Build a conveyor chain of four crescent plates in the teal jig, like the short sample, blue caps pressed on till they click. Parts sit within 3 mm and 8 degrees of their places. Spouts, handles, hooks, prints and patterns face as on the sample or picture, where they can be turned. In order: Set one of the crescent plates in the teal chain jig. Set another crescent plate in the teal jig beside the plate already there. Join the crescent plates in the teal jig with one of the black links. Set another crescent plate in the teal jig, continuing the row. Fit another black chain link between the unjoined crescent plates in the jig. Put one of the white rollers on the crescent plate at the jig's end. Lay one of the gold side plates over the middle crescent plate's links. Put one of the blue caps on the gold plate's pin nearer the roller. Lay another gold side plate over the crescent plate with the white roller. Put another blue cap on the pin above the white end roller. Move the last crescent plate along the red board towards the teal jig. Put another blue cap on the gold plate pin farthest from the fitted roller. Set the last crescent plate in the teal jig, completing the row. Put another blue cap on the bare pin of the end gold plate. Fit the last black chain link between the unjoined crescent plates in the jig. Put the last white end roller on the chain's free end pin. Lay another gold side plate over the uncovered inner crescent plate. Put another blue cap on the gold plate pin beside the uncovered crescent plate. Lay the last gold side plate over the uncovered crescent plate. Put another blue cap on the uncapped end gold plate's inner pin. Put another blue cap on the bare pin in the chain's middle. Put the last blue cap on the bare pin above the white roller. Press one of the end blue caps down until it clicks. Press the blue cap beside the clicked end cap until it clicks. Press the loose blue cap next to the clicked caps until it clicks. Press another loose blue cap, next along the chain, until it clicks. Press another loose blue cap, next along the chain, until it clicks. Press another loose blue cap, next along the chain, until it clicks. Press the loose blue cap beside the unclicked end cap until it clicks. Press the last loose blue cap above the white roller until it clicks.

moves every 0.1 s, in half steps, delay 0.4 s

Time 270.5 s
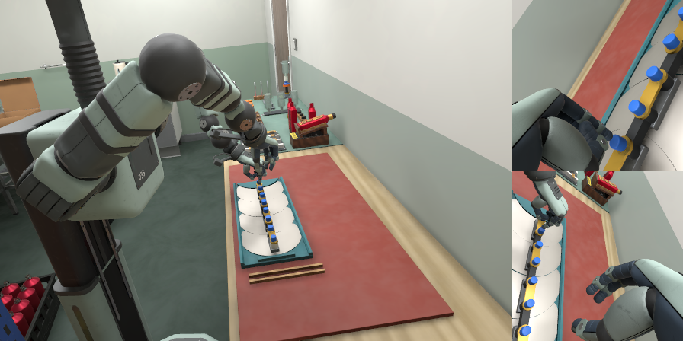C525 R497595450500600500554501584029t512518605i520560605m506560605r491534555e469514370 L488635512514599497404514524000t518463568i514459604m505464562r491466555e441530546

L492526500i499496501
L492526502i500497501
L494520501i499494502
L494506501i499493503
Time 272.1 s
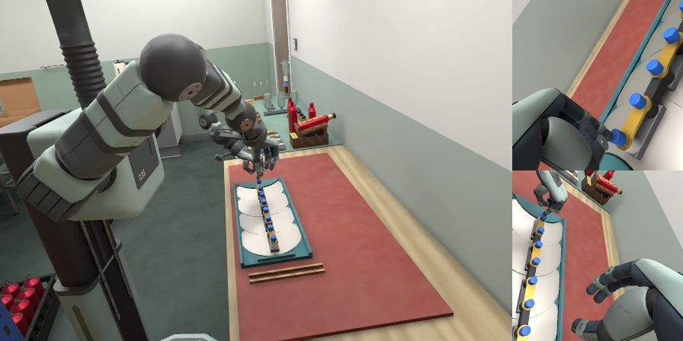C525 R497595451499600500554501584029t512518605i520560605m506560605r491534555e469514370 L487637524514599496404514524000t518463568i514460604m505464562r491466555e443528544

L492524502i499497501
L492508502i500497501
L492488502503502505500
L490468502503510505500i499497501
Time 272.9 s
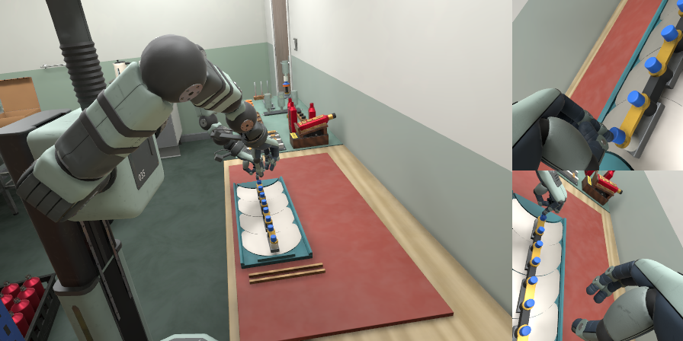C525 R497596451499600500554501584029t512518605i520560605m506560605r491534555e469515370 L487637525513599497404514524000t518463568i515461604m505464562r491466555e443529544

L468436515506548511500
L470446514504540509500
L473458509502530508500e508478468
L484474503501516506500e512492479
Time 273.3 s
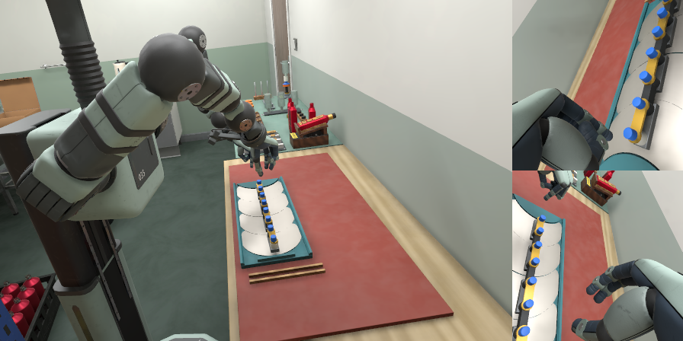C525 R497595450500600500554500584029t512518605i520560605m506560605r491534555e469514369 L482624527506600499413506549000t518463568i514459605m505464562r491466555e447515534

L494490499500506502500
hold
hold
hold
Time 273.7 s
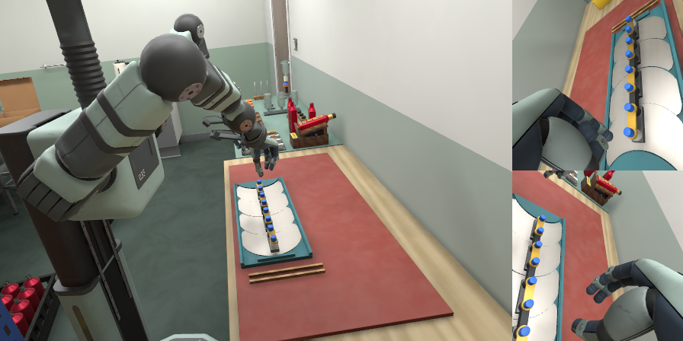C525 R497595451500600500554500584029t512518605i520560605m506560605r491534555e469514370 L476613530500600500429499571000t518463568i514460605m505464562r491466555e447506525

hold
L499500496
R497498496
hold
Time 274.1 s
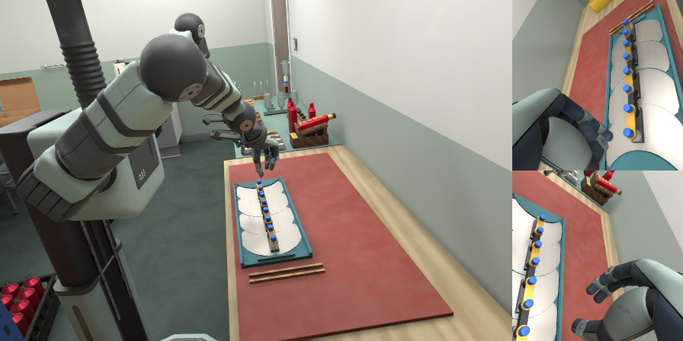C525 R497595450500600500554500584029t512518605i520560605m506560605r491534555e469514369 L476613530499600500430499571000t518463568i514460605m505464562r491466555e448506524

hold
hold
R497500496 L517500482
L535500462
L551498439
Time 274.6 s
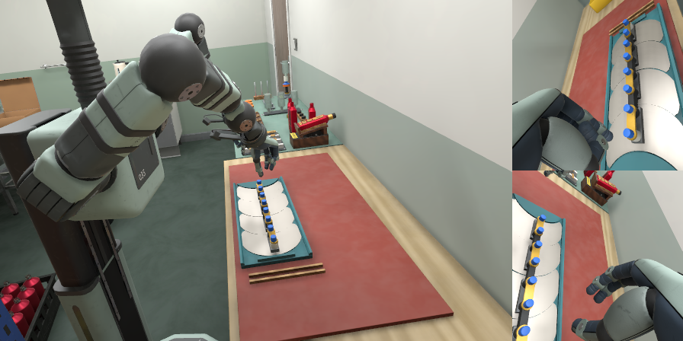C525 R497595450500600500554500584029t512518605i520560605m506560605r491534555e469514369 L476613530499600500430499571000t518463568i514460605m505464562r491466555e448506524

L555496420
L545498407
L528498407500500500500
L513498422
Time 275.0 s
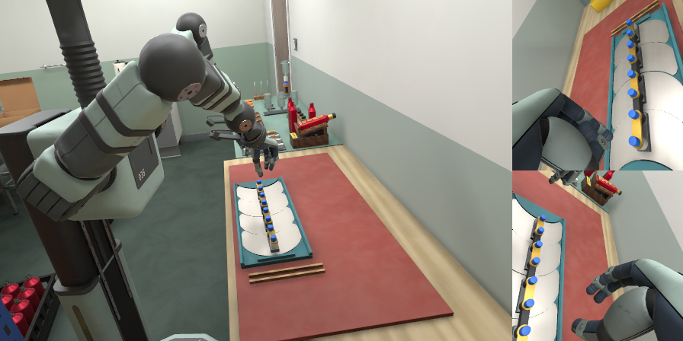C525 R497595450500600500554500584029t512518605i520560605m506560605r491534555e469514369 L480613526499600500430499571000t518463568i514460605m505464562r491466555e450506522

L505498446
L501498473
R498498500
hold
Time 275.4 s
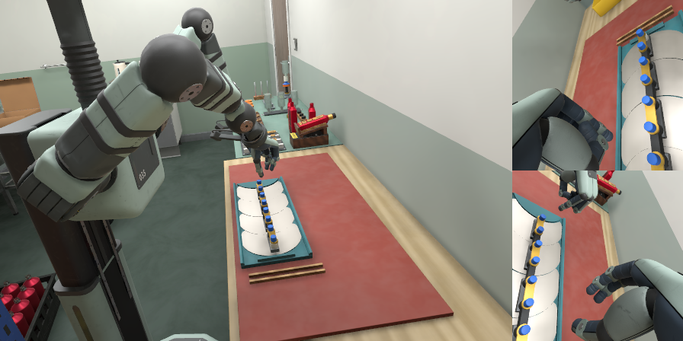C525 R497595450500600500554500584029t512518605i520560605m506560605r491534555e469514369 L490613506499600501430499571000t518463568i514460605m505464562r491466555e456503512

hold
hold
hold
L500498498
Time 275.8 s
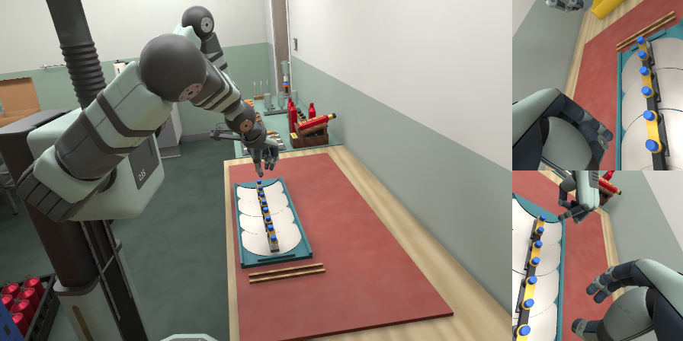C525 R497595450500600500554500584029t512518605i520560605m506560605r491534555e469514369 L490613501499600500430499571000t518463568i514460605m505464562r491466555e457502508

L500496498
hold
hold
hold
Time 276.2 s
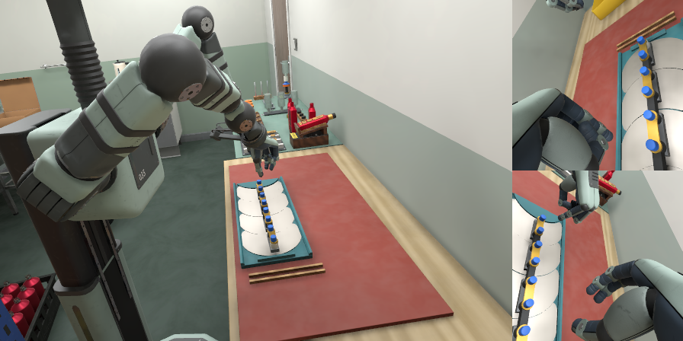C525 R497595450500600500554500584029t512518605i520560605m506560605r491534555e469514369 L491613501499600500430499571000t518463568i514460605m505464562r491466555e457502508

Lt500500502i500497501m500500501
Lt499502515i499485504m500499510r500501504
Lt497516532i500473504m499492527r500498522
Lt496536533i502459499m498468539r498476543
Lt496544520i503468498m499450531r497452541
Lt498532505i503477495m499456514r497451523
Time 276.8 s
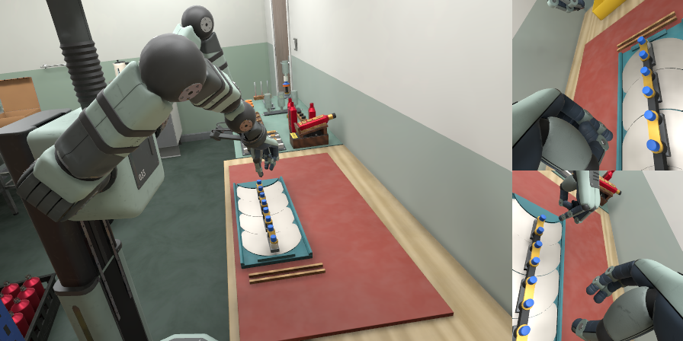C525 R497595450500600500554500584029t512518605i520560605m506560605r491534555e469514369 L491613501499600500430499571000t518463568i514459605m505464562r491466555e457502508

Lt499516498m500478501r501470505
Lt500506498i501494498m500491499r501485498
Lr501491498
Lr500494499
